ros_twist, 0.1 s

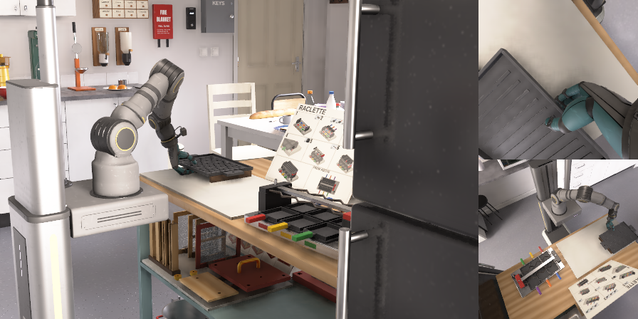R 477 299 901, 89 -2 -46, -46 0 -89, 20, tips 13 23 105, 20 56 105, 6 55 105. Base. Camera -589 -1575 1409, 55 81 -22, 83 -56 0

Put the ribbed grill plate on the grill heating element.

twist: {linear: {x: 0.025, y: 0.005, z: -0.006}, angular: {x: 0.00, y: 0.00, z: 0.00}}
gripper: {position: 0.020}
thumb: {thumb_x: 0.000, thumb_y: 0.000, thumb_z: 0.000}
index: {index_x: 0.000, index_y: 0.000, index_z: 0.000}
middle: {middle_x: 0.000, middle_y: 0.000, middle_z: 0.000}
cmd_vel: {linear: {x: 0.000, y: 0.000}, angular: {z: 0.00}}
